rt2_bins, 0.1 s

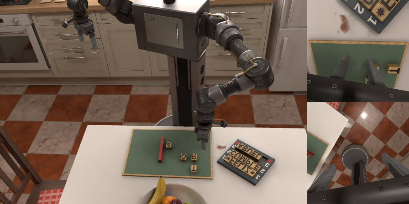R 371 -301 1192, 0 0 -100, -34 -94 0, 110. L 453 352 822, 0 1 -100, 98 17 0, 41. Camera 1389 721 1999, -62 -42 -66, -48 87 -10

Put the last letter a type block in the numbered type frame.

0 128 128 128 128 128 128 0 134 107 127 128 130 139 160
